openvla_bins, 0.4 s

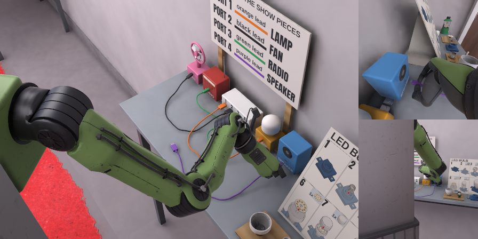R 293 147 1323, 47 35 81, 49 66 -57, 2, tips 19 34 106, 18 57 108, 6 46 62, -10 43 55. Base. Camera 1127, -8 -67 -74

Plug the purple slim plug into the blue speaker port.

134 125 131 116 110 113 0 128 128 128 128 128 128 128 128 128 128 128 128 128 128 128
